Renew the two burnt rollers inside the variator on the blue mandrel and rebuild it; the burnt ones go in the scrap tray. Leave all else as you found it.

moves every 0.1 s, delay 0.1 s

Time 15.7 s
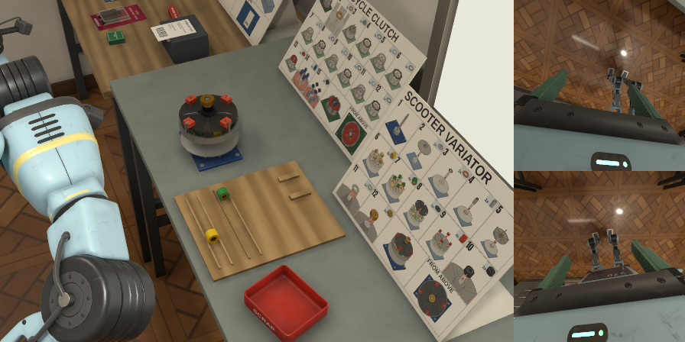C545 R421693427500600500558500418110e454661361 L372716512500600499558499418110e296672507

hold
B500501497
B502503490
B504506480
B506510470
B507513461
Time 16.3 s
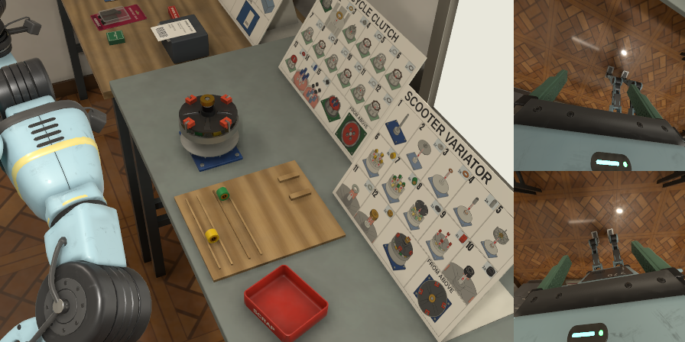C545 R423693426500600500554500416110e454661360 L377716513500600499554499416110e300672510

B509515452
B510518444
B512520437
B513521431
B514523426
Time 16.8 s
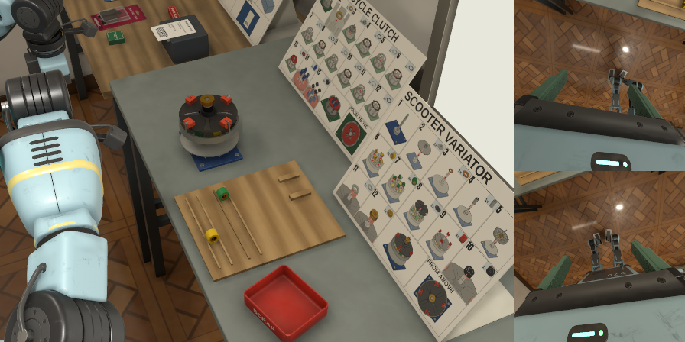C545 R431693420500600500536500407110e448661349 L404716514500600499536499407110e325672526

B515524423
B516524422
B516524421
B516525420
B515524422
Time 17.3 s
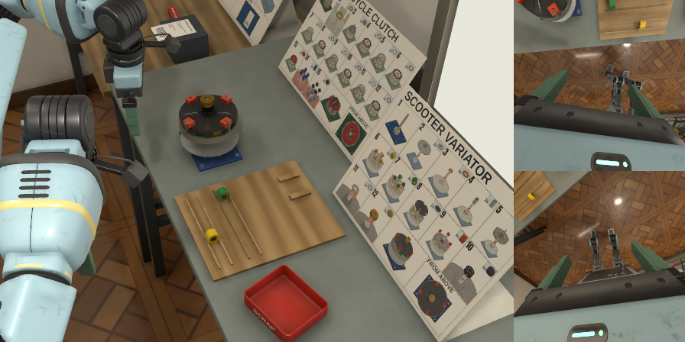C545 R440693408500600500507500400110e435661336 L442716506500600499507499400110e369672540

B514523425
B513522429
B513521435
B512519441
B510516448
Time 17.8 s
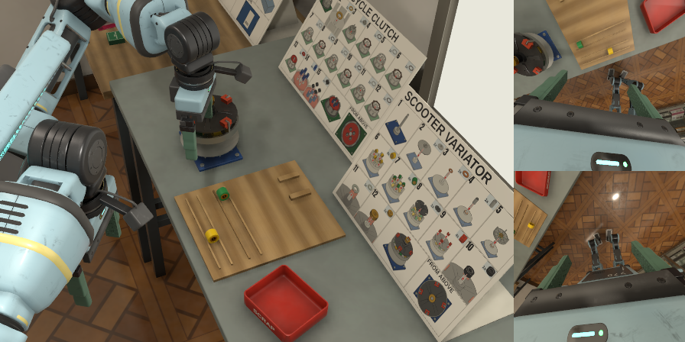C545 R444693395500600500480500402110e420661327 L472716490499600499480499402110e413672542

B508513457
B506511466
B504508475
B502505485
hold
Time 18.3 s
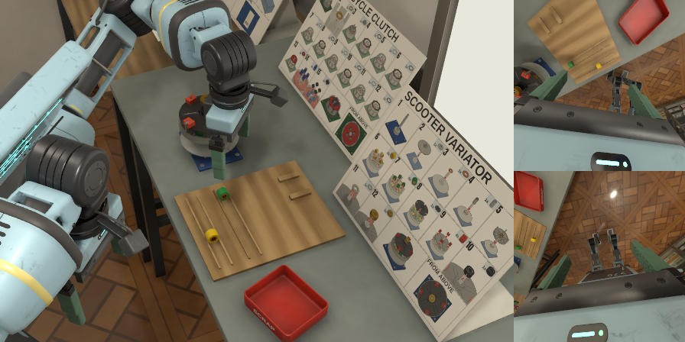C545 R445693389500600500467500406110e411661324 L486716478499600500467499406110e437672537

hold
L499500501500501500500 B500500500
L497502510500506500500
L495505522500511500500
L493506530500515500500
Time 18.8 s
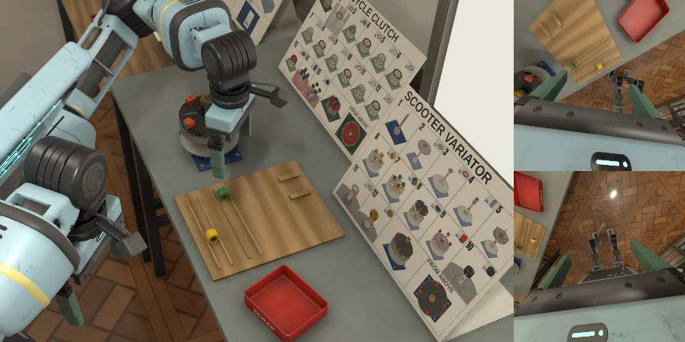C545 R445693388500600500466500406110e410661324 L486716481499600500461499408110e438673538

L492506534500518500460
L491507535500519500460
L492507533501517500460
L494505524501513500460
L497503515501508500469
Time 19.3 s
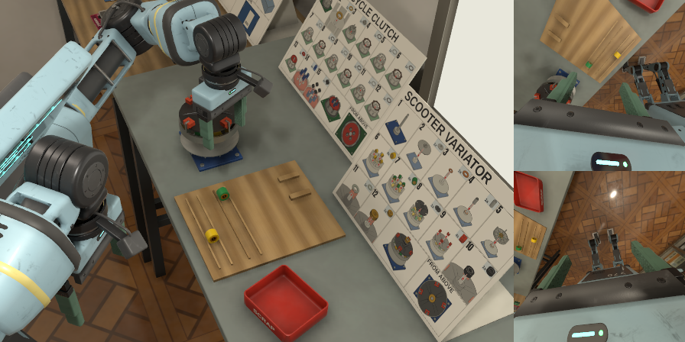C545 R445693388500600500466500406110e410661324 L481720498500600499434499425072e433692550

L498502510501506500500
L497502509500505500500
L497502511500505501500
L498502511501505500500e494505504
L498502511501505500500e491500504
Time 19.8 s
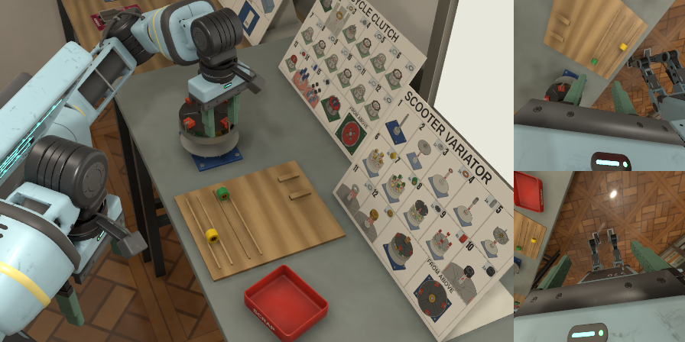C545 R445693388500600500466500406110e410661324 L480721504499600499426499433048e432701552

L497501511500505500500e489500505
L496502511500505500500e489502505
L497502511500506500500e490500504
L497503511500506500500e489499504
L497502511500505500500
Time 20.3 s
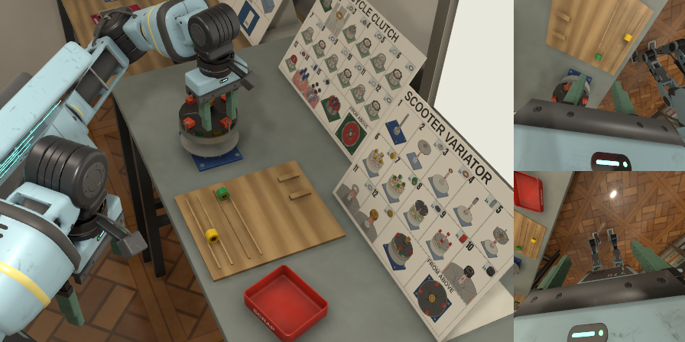C545 R445693388500600500466500406110e410661324 L478722509500600500419500442048e426701555

L497502511500505500500
L496504518500509500500e472479504
L493506528500515500500e460471503
L491506534500518500500e458471501
L490506535500519500500e464482500
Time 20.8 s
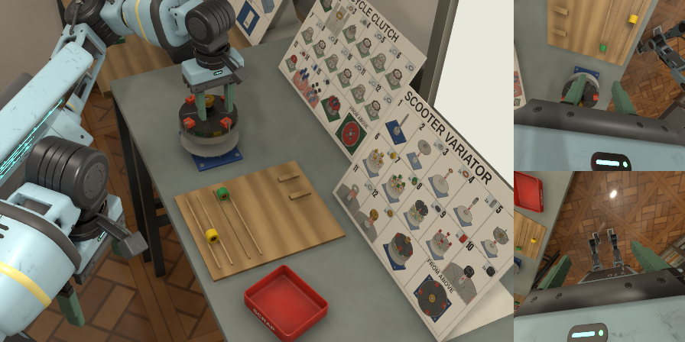C545 R445693388500600500466500406110e410661324 L475725520500600500409499458048e413693557

L491507535500519500500
L492507534500519500500
L492507534501519499500
L491507534501519499500
L490507534501518500500
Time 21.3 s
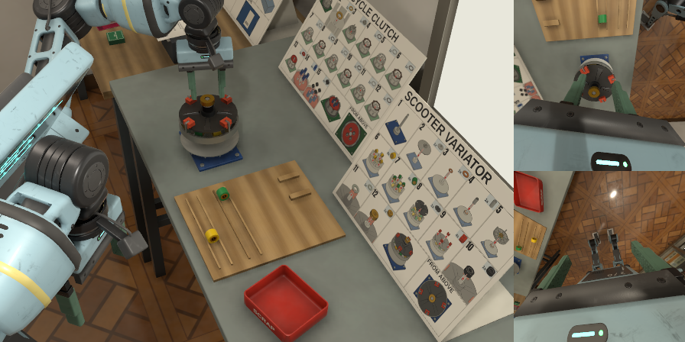C545 R445693388500600500466500406110e410661324 L470729539500600500400500493048e397689557

L491507535501518500500
L492506532500517500500
L493505526500515500500
L496504517501510500500
hold
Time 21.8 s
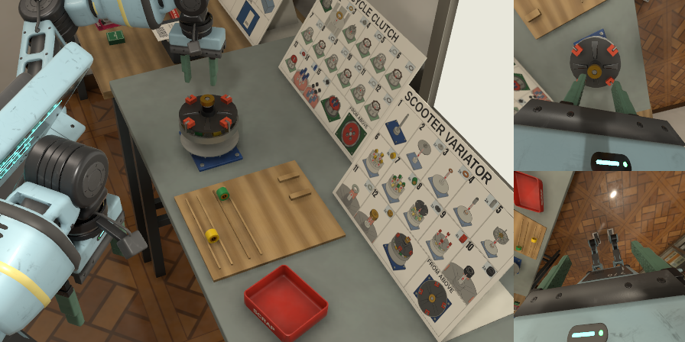C545 R445693388500600500466500406110e410661324 L466732555500600499403501523048e389691557

L500500501
hold
hold
L502506498
L506515496
L508523496
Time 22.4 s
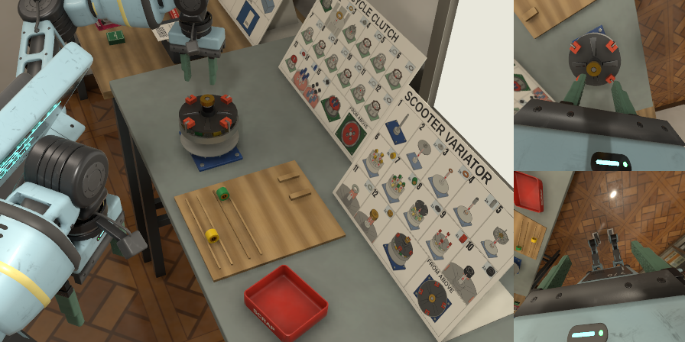C545 R445693388500600500466500406110e410661324 L466733556500600500403500525048e389691557

L507527497
L504525498
L502519499
L500512499
hold
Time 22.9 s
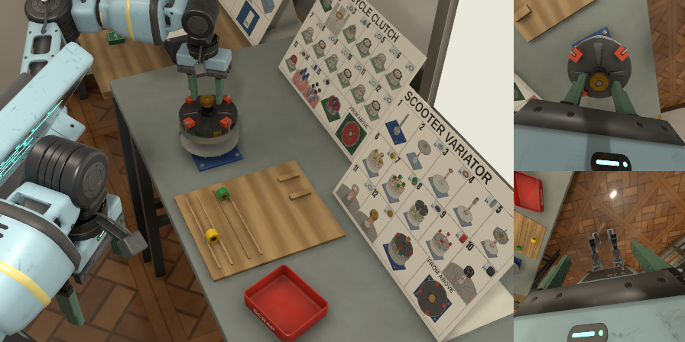C545 R445693388500600500466500406110e410661324 L469745554500600500403500525048e391693558

L500500500
L500499500500500501473
L500500500
hold
hold
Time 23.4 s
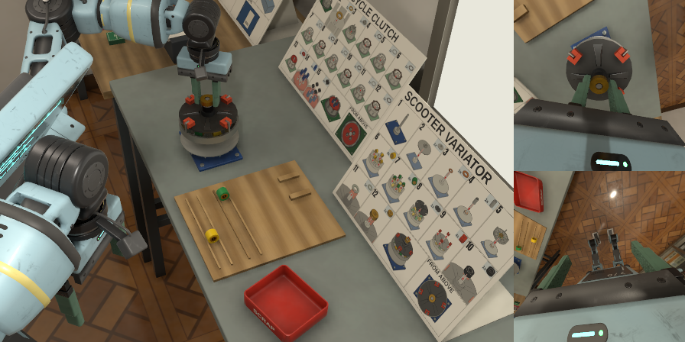C545 R445693388500600500466500406110e410661324 L469747554499600500403499525031e391693558

hold
hold
L500500500500489500500
L500500500500475500500
L500500500500461500500
L500500501500451499500e499495499
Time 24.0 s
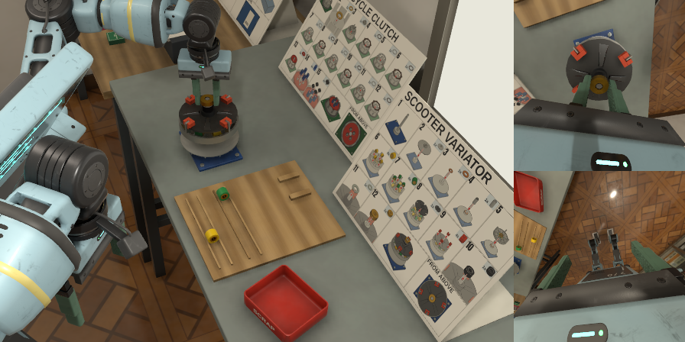C545 R445693388500600500466500406110e410661324 L469747554499600500400499500031e391692558

L500500501500446499500
L500500500500445500500
L500500500500445500500
L499499500500445500500
L499499500500445500500
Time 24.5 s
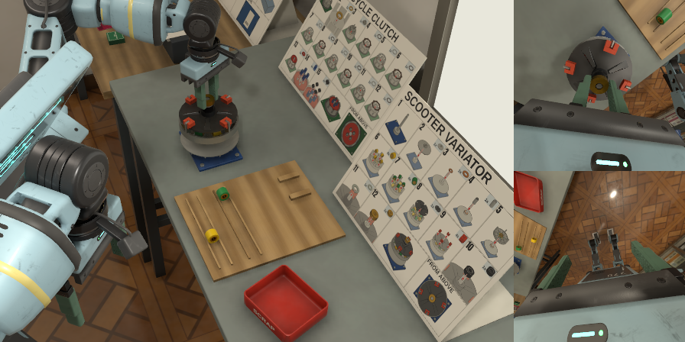C545 R445693388500600500466500406110e410661324 L469747554500600500447500415031e391687556

L499499500500445500500e500492497
L499499500500445500500
L499499499500445500500
L499499499500445500500
L499499499500445499500
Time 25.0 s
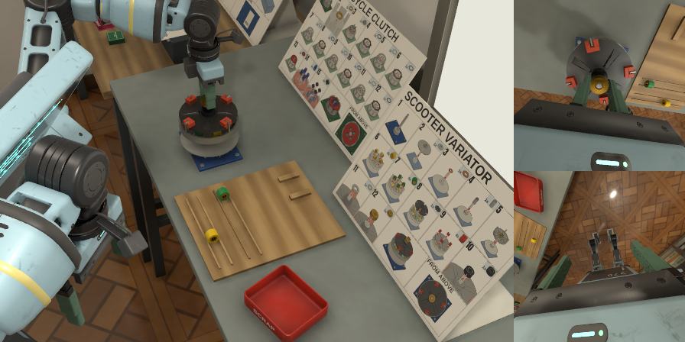C545 R445693388500600500466500406110e410661324 L469747555500600500546500411031e392682554

L500499499500445499500
L500499499500446500500
L500499498499445500500e503487493
L500499498499445499500
L500499498499445499500
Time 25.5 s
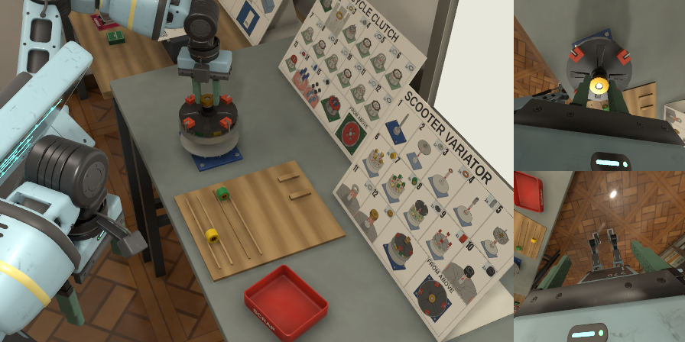C545 R445693388500600500466500406110e410661324 L468747555499600500600501494031e393674550

L501499498500445499500
L501499498500445499500
L501499498500447499500
L502498498500457499500
L502498498500469499500
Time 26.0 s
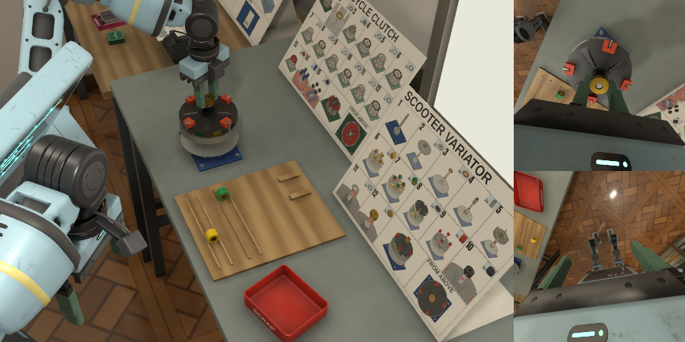C545 R445693388500600500466500406110e410661324 L468747555499600500565501576031e397664545

L502498498500483499500
hold
hold
L502499499500512499510
L502499499500525499507
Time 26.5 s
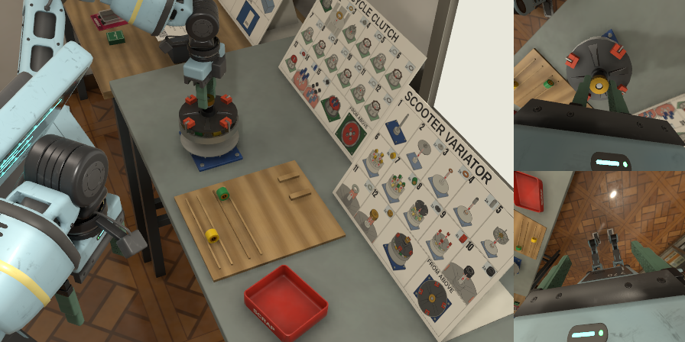C545 R445693389500600500466500406110e410661324 L468747555499600500542500591031e398661542

L502499499500538499500
L500500500500548500500
L500500500500552500500
L500500500500553500500
L500501500500553501500
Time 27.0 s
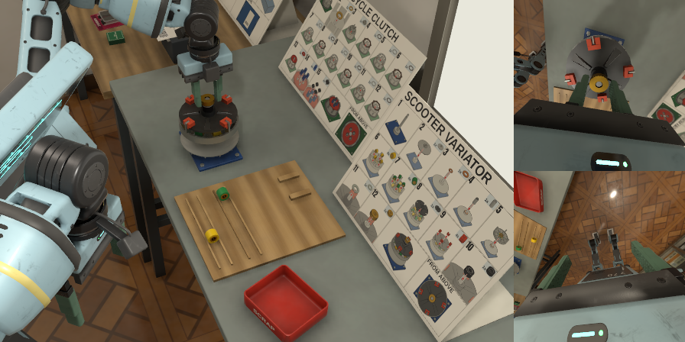C545 R445693388500600500466500406110e410661324 L469746554500600500595500533038e395669547

L499501500501554501500
L499500500500553500500
L500500500500553500500
L501500500500553500500
L500500500500553500500
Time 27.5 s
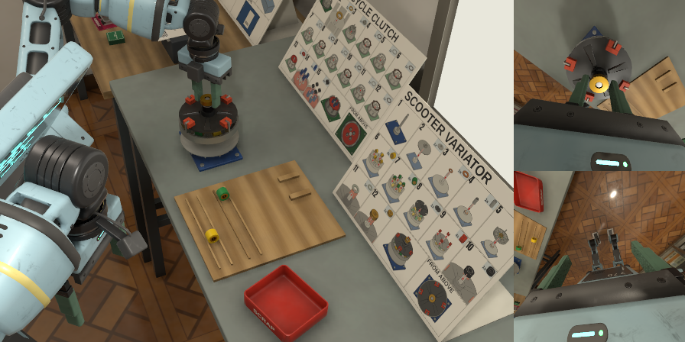C545 R445693388500600500466500406110e410661324 L469746554500600500578500437038e392677552

L500500500500553501500
L500501500501554500500
L500501500501554500500
L499500500500553500500e499513505
L500500500500553501500
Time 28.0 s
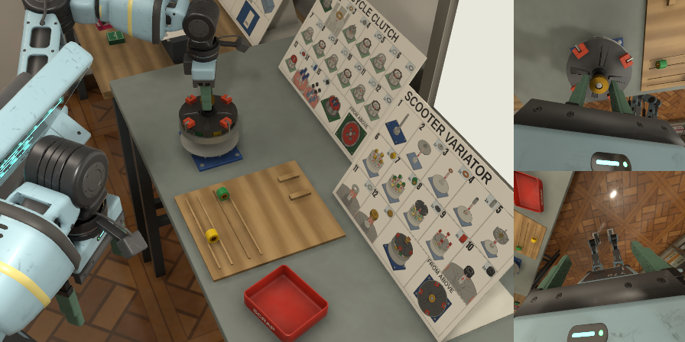C545 R445693388500600500466500406110e410661324 L469746554500600500489500401038e391684555

L500500500501553500500
L500500500500553500500
L500500500500553500500
L500500500500553500500
L500500500500553500500e500511503
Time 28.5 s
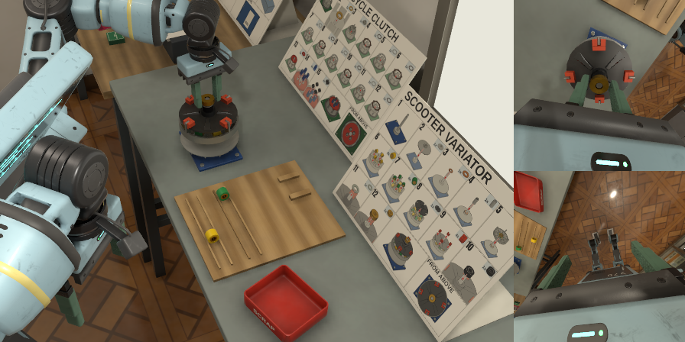C545 R445693388500600500466500406110e410661324 L469746554500600500410500456038e391689557

L499500500501553500500
L500500500501553500500
L500500500500553500500
L500501500500551500500
L500500500500543500500
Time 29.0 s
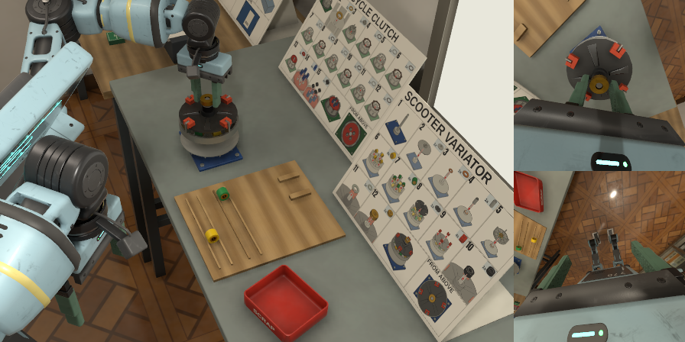C545 R445693388500600500466500406110e410661324 L469746554500600500414500551038e391693558

L500500500500529500483e501507502
L500500500500505500500
L500500500500483500500
L500500500500465500500
L500500500500454500500
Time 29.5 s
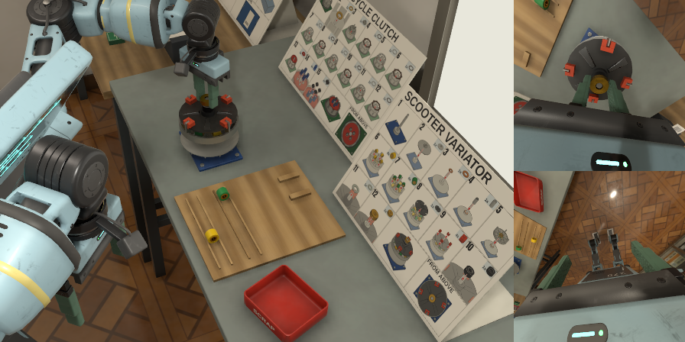C545 R445693388500600500466500406110e410661324 L469746554500600500427500569031e391695558

L500500500500449500500
L500500500500448500500e500494498
L500500500500449500500
L500500500500449500500
L500500500500448500500
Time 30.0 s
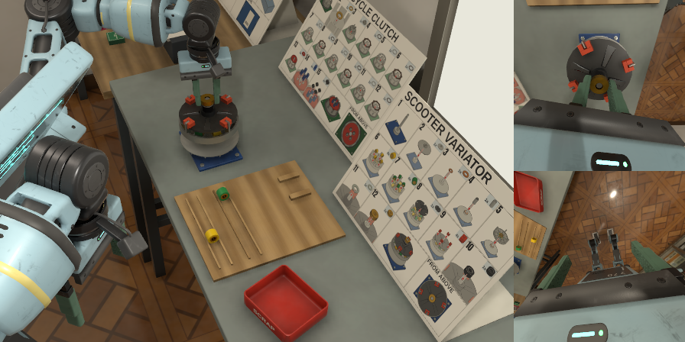C545 R445693388500600500466500406110e410661324 L469746554500600500403500474031e391691557

L500500500500448500500e500493498
L500500500500448500500
L500500500500449500500
L500500500500448500500
L499499500500448499500e499492497
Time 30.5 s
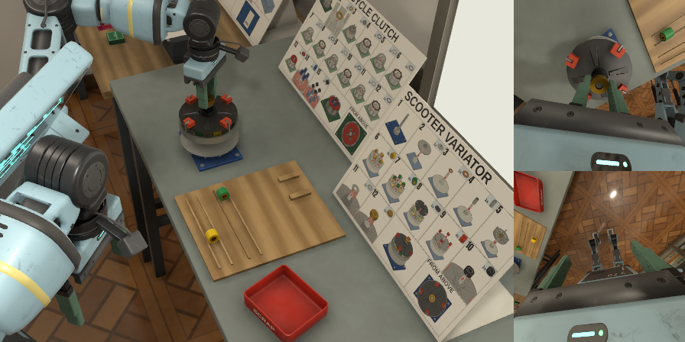C545 R445693388500600500466500406110e410661324 L469746554499600500467500406031e391686556

L499499500500448499500
L500499499500448500500
L500499499500448500500
L500499499500449500500
L500499499499449499500
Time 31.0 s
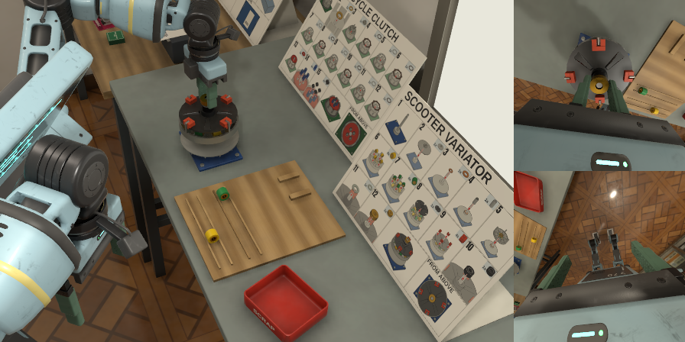C545 R445693388500600500466500406110e410661324 L469746555500600500552501415031e392681554

L500499499499449499500
L500499499500449500500e502489495
L500499499500448499500
L501499498500448499500
L501499498500449499500
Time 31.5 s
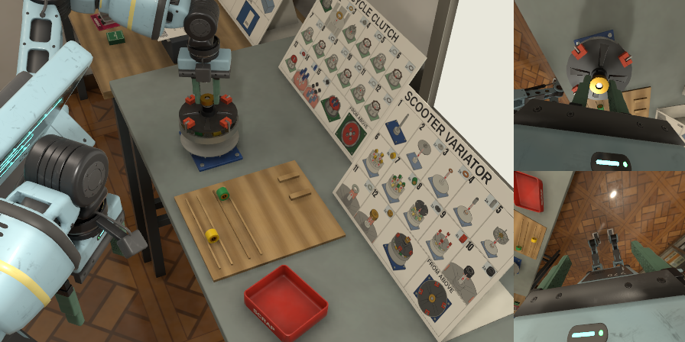C545 R445693389500600500466500406110e410661324 L468746555499600500600501495031e393674551

L501499498499448499500
L501499499499449499500
L501499499500449499500
L502498498500450499500
L502498498500459499500
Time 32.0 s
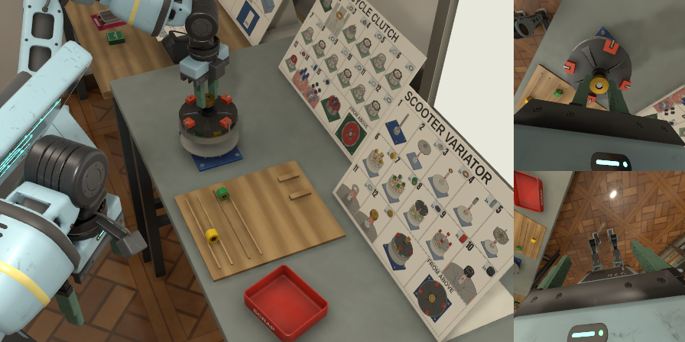C545 R445693388500600500466500406110e410661324 L468746555499600500553501584031e396665545

L502498499500471499500
L502498499500485499500
hold
L502498499500499499500
hold
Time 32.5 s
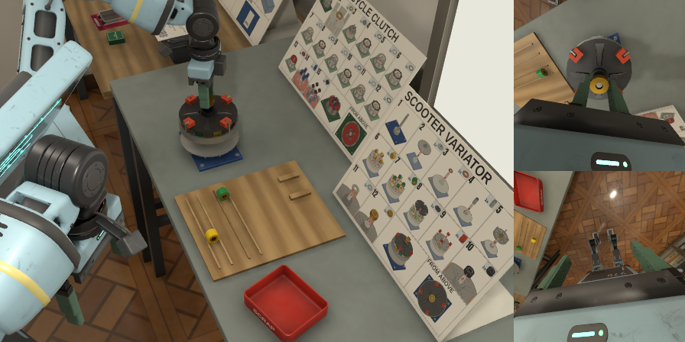C545 R445693388500600500466500406110e410661324 L468746555499600500519501598031e399660541

hold
L502499499500511499510
L502499499500524499507
L501499499500537500500
L500500500501546500500
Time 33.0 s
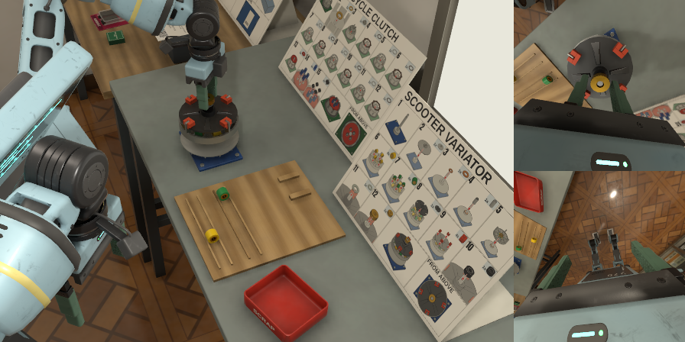C545 R445693388500600500466500406110e410661324 L469746554499600500542501591038e398662543

L499500501500550500500
L499500501500551500500
L500500501500551500500
L500501500500552500500
L500501500500551500500
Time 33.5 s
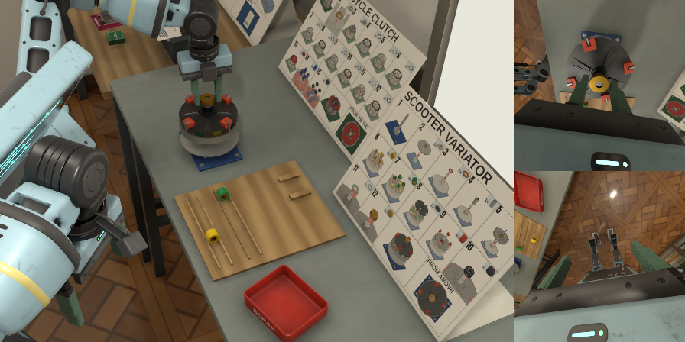C545 R445693388500600500466500406110e410661324 L469746554500600500598500519038e394671549

L500500500501551501500
L500500500501551501500
L500500499500552500500
L500500500500551500500
L499500500500551500500
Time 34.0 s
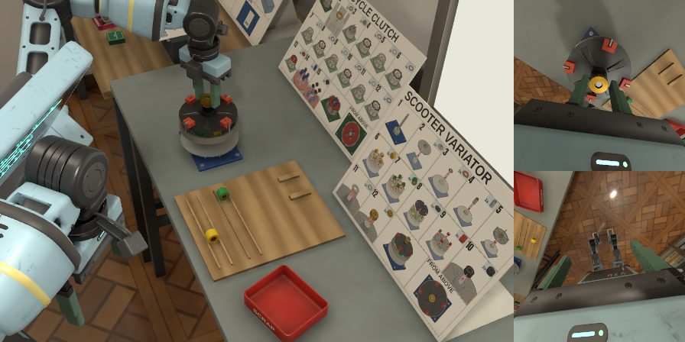C545 R445693388500600500466500406110e410661324 L469746554500600500571500430038e392678553

L500501500500551500500
L500501500500551501500
L500500501501551501500e500513505
L500500500500552500500
L500500500500552500500
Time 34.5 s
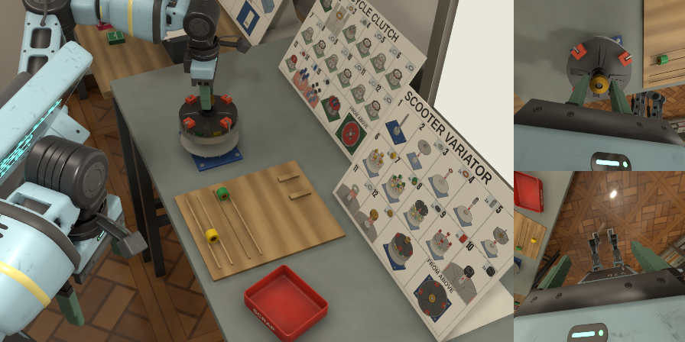C545 R445693388500600500466500406110e410661324 L469746554500600500482500402038e391685555

L500500500500551500500
L500500500500551500500
L500500500501551500500
L499500500501551500500e500510503
L499500500500551500500
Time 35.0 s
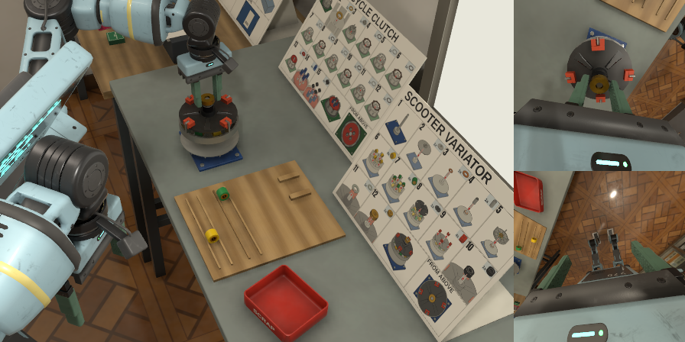C545 R445693388500600500466500406110e410661324 L469746554500600500409500459038e391690557

L500501500500551500500
L500501500500551500500
L500500500500552500500
L500500500500550500500
L500500500500541500500e501509502
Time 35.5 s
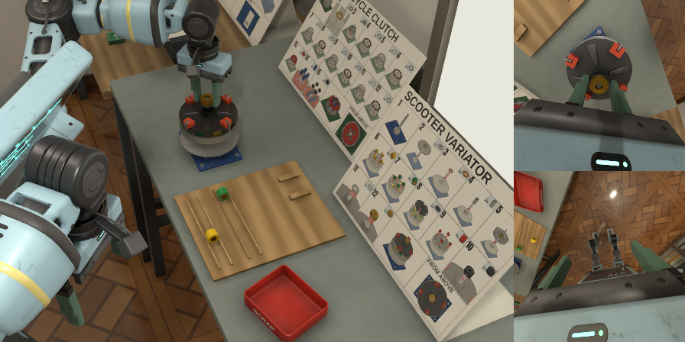C545 R445693388500600500466500406110e410661324 L469746554500600500414500552038e391694558

L500500500501527500483
L500500500501505500500
L500500500500483500500
L500500500500464500500
L500500500500453500500
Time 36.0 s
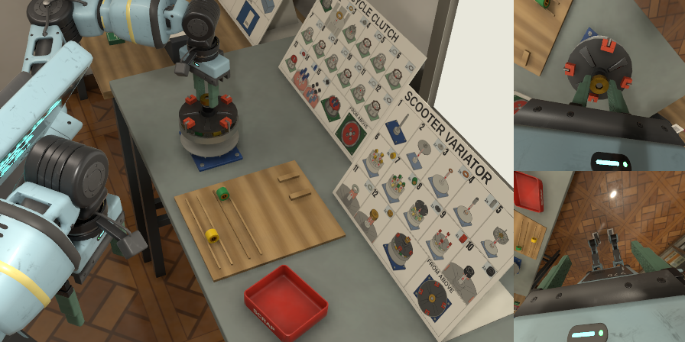C545 R445693388500600500466500406110e410661324 L469746554500600500427500568031e391695559

L500499500499449500500
L500499500500449500500e500496499
L500499500500449500500
L500499500500449500500
L500499500500448500500
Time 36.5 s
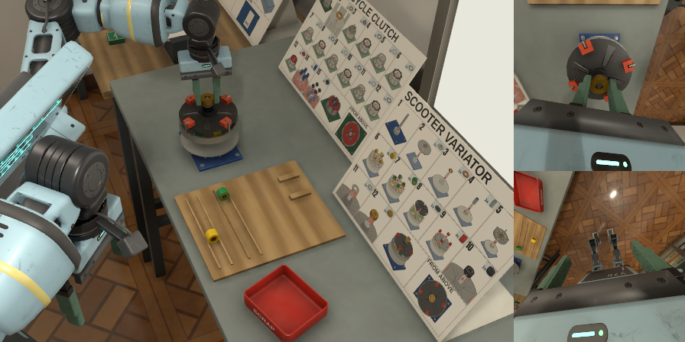C545 R445693388500600500466500406110e410661324 L469746554500600500404500473031e391692558

L500499500500448500500
L500499500500448500500
L500499500500448499500e499492497
L500499500500448499500
L500499500500449500500
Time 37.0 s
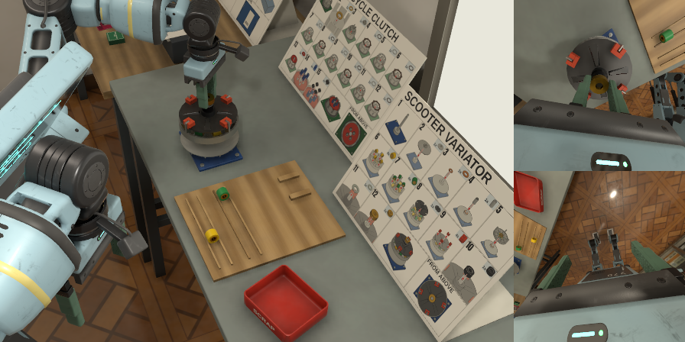C545 R445693388500600500466500406110e410661324 L469746554500600500469500405031e391687556

L500499499500448500500
L500499499500448500500e500491497
L500499499500448500500
L500499499500449499500
L500499499500449499500
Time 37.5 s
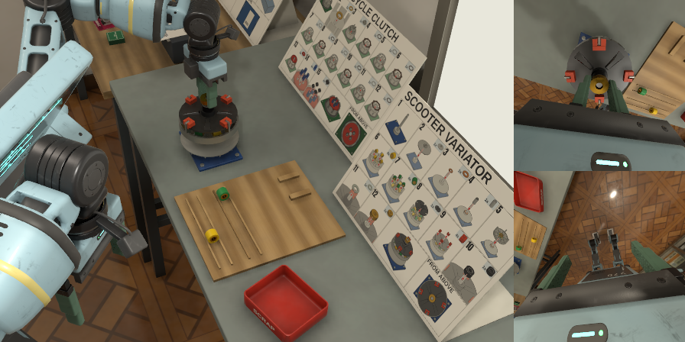C545 R445693389500600500466500406110e410661324 L469746555500600500561500421031e392681554

L500499499500448500500
L500498499499448500500
L500498499499449499500
L501498499500449499500
L501498499500449499500e503487492
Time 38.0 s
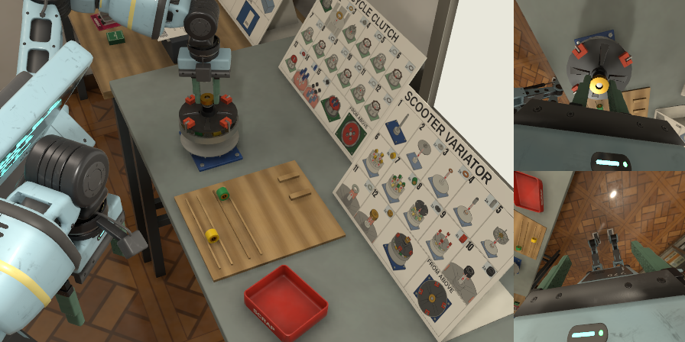C545 R445693388500600500466500406110e410661324 L468746555499600500600501506031e393673550

L501498499500449499500
L501498499500449499500
L501498499500448499500
L501498499500450499500
L502498499500459499500
